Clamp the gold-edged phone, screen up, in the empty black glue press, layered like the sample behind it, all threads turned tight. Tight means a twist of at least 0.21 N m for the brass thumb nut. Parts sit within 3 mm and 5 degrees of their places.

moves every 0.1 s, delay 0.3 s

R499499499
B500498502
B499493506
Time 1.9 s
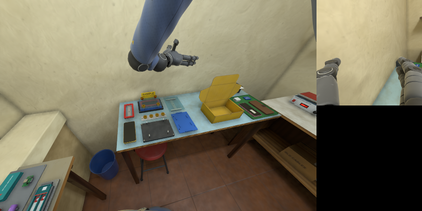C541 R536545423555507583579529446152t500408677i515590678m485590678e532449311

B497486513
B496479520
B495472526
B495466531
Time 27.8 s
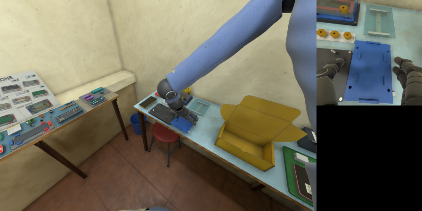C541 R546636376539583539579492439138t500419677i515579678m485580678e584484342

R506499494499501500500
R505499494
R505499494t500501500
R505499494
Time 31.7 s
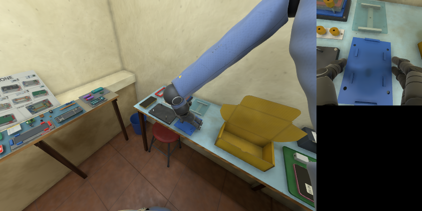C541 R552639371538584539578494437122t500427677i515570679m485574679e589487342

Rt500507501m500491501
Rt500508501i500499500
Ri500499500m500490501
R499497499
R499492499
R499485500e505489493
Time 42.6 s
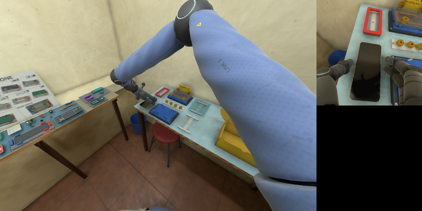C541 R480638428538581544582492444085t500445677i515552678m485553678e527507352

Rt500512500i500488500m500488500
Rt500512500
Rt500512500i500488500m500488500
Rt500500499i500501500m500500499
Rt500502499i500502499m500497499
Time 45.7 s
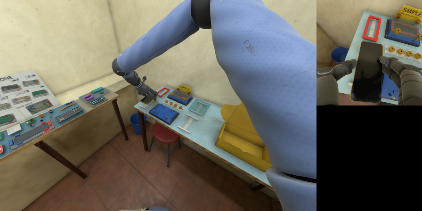C541 R485623423528585545592490462065t500455676i515538677m485547678e545491348

R517499483496468503500e569493490
R517499483498468504500e567498489
R516499483499469504500e569503488
R517499484502468504500e570509486
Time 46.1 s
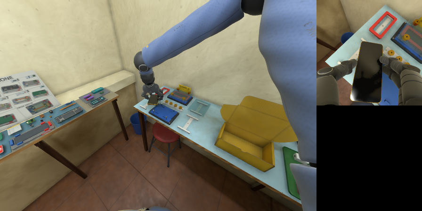C541 R492622415503590544599492509065t500455676i515538677m485547678e574485343

R518500483504468504500e570513484
R519500482505469505500e569517482
R519500481507471505500e567520480
R520504480508475504500e562523480
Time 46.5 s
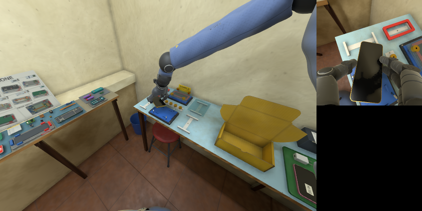C541 R499622408478588542584496554065t500455676i515538677m485547678e602486337

R520509480507480504500e552525483
R515516484504489503500
R509521489
R503520494499499500500
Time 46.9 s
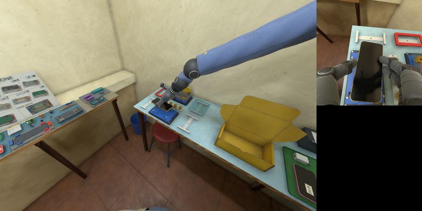C541 R507624400457581540559492580065t500455676i515538677m485547678e626494328

R500516498e507521506
R500508499e507518504
R500502499
hold
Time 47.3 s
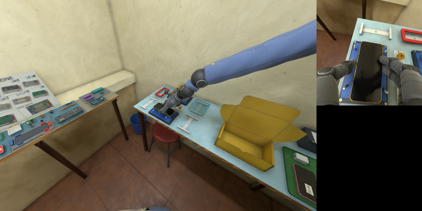C541 R510633397455581538556492582065t500455676i515538677m485547678e632502329

hold
hold
hold
R498498499
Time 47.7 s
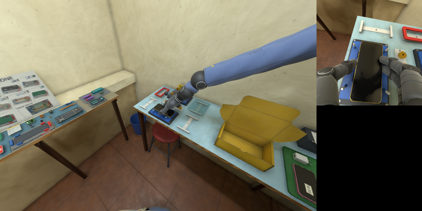C541 R510634397455581538557492582065t500455676i515538677m485547678e632503330

hold
hold
hold
R498499499500500499500
R497500499500499498500
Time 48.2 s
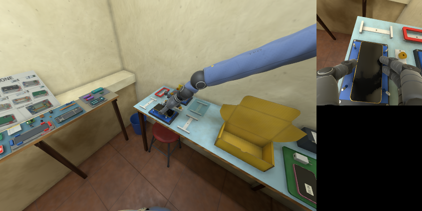C541 R509634397455581538557492582065t500455676i515538677m485547678e632503330

R496501498500499498500
R498502498
R499501499
R500500500
R500500499
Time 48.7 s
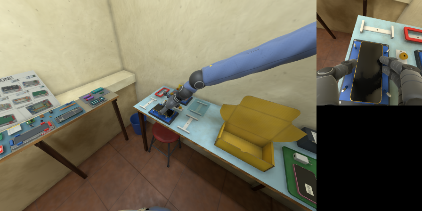C541 R508635397457582538556491583065t500455676i515538677m485547678e630503331

R499501499
hold
R499498499
hold
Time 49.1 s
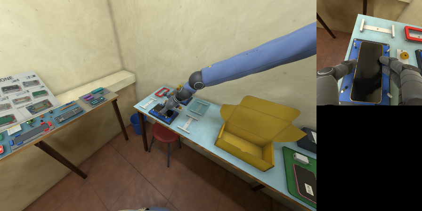C541 R509635397457582538556491583065t500455676i515538677m485547678e630503331

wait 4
Rt500505499m500492499
R499498499t500501500m500498500
Rt500499500i500501500m500501500
R499495499t500498500i500503500m500502500
R499484500t500497500i500504500m500503500
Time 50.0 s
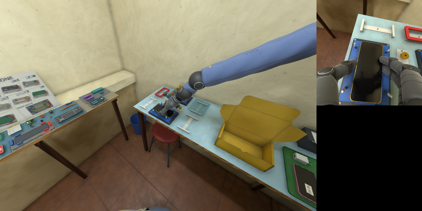C541 R509635397457582538556491583065t500455676i515538677m485547678e630503331

R499472503500502499500t500492500i500513500m500508500
R499464516497509498500i500513501m500506500
R498464531494517497500m500503500e470470502
R497477545492525495500
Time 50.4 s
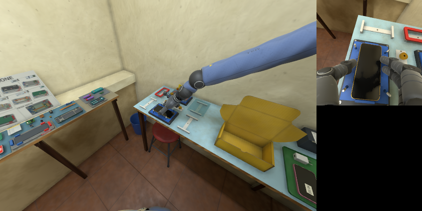C541 R509631397457582538556491582070t500452676i515540677m485549678e630499329

R496491552492531494500t500499500i500502500m500499500
R496498551494534495500
R498498547497535495500
R498498545500535495500e433502525
